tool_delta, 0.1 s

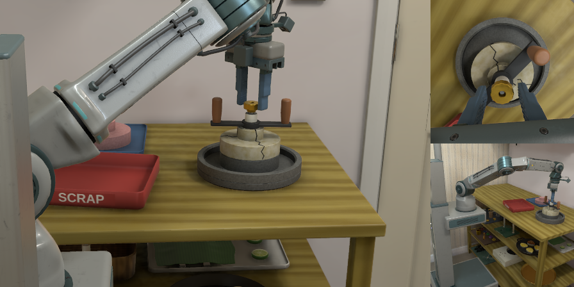R 82 371 1361, 0 100 0, 74 0 -67, 42. Base. Camera 519, 1 32 95, 100 -2 0

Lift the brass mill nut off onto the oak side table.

R500500499500500558500 B500500500
